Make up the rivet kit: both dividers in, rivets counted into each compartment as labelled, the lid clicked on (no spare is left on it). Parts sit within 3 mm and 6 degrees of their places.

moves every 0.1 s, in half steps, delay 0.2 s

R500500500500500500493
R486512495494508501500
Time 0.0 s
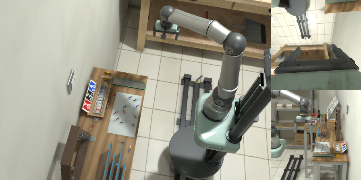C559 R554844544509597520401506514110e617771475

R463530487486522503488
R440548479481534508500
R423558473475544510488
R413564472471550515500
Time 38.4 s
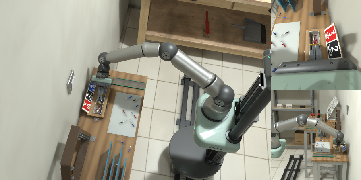C559 R465906475489571431401500515001e553827505

R500516502500500500510
R500508500500500500507
hold
hold
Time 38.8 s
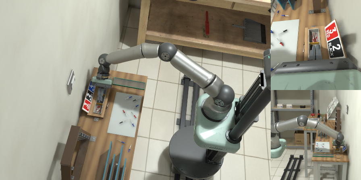C559 R465910475489571431401500515007e553830505

hold
hold
R500484500
R504468496
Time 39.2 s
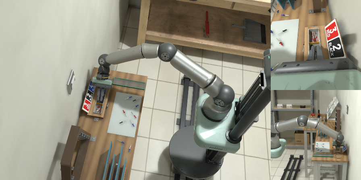C559 R465910475489571431401500515006e553830505

R521466468500502500500
R540478436502502500503
R556486411502504500500
R563492400502504500503
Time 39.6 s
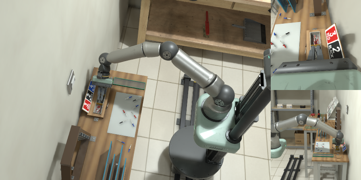C559 R467905472489571431401500516006e555824505

R567496397502504500500
R567496395502504500500
R569498395502504498500
R567500395502504498504e520458460
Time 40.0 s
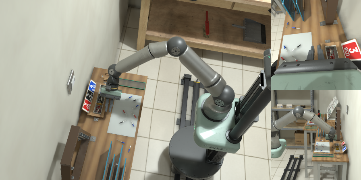C559 R480903451487573433402500519010e562809499

R567502395502504500500e516464460
R567502395502504500500e515470465
R565508398502504500500e507480467
R561516402500504500500e499492472
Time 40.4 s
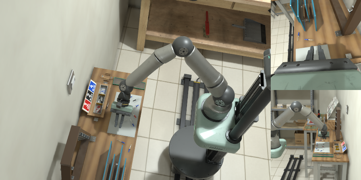C559 R495903427485574434403500523014e567800491

R549526425e486508483
R532532453500502498500e480518496
R514522479e484516501
Re494506501
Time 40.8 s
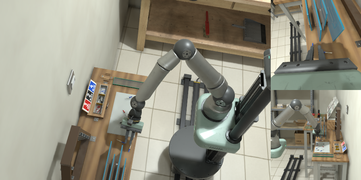C559 R508907407483574435403500525014e567798485

R500500500
hold
R500502500
R500512500500504500500
